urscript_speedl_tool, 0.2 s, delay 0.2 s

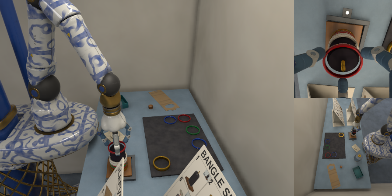R -123 545 597, 1 100 -1, 95 -1 -30, 64, tips 0 -40 146, 34 20 146, -35 20 146. Base. Camera 673, -1 50 87, 100 2 0

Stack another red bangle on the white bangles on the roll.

speedl(in_tool([0.001, 0.000, 0.060, 0.00, 0.00, 0.00]), a=5)
rq_move(167)
set_thumb([0.000, 0.000, 0.000])
set_index([0.000, 0.000, 0.000])
set_middle([0.000, 0.000, 0.000])
set_base([0.000, 0.000, 0.00])
